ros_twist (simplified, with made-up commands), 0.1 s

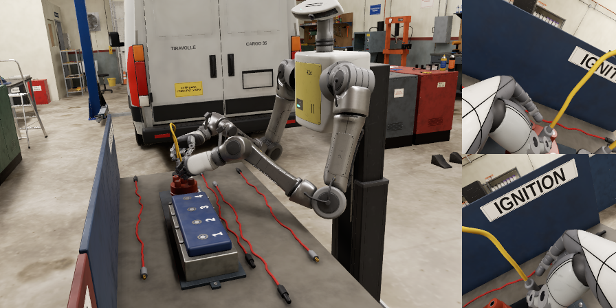R 609 -126 152, 40 75 -53, 86 -50 -6, 15, tips 15 29 134, 16 72 135, 7 48 76, -11 44 70. L 612 30 155, 28 -81 -52, -94 -35 3, 14, tips 15 -29 134, 16 -72 135, 7 -47 76, -11 -43 70. Base. Camera 772 1339 604, -24 -93 -29, -96 26 -5

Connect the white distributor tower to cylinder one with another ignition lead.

right_twist: {linear: {x: -0.026, y: -0.074, z: 0.065}, angular: {x: -0.17, y: 0.03, z: 0.08}}
right_gripper: {position: 0.014}
right_thumb: {thumb_x: 0.000, thumb_y: 0.000, thumb_z: 0.000}
right_index: {index_x: 0.000, index_y: 0.000, index_z: 0.000}
right_middle: {middle_x: -0.010, middle_y: 0.005, middle_z: 0.011}
right_ring: {ring_x: 0.000, ring_y: 0.000, ring_z: 0.000}
left_twist: {linear: {x: -0.016, y: 0.106, z: 0.079}, angular: {x: 0.00, y: 0.00, z: 0.00}}
left_gripper: {position: 0.013}
left_thumb: {thumb_x: 0.000, thumb_y: 0.000, thumb_z: 0.000}
left_index: {index_x: 0.000, index_y: 0.000, index_z: 0.000}
left_middle: {middle_x: 0.000, middle_y: 0.000, middle_z: 0.000}
left_ring: {ring_x: 0.000, ring_y: 0.001, ring_z: 0.012}
cmd_vel: {linear: {x: 0.000, y: 0.000}, angular: {z: 0.00}}
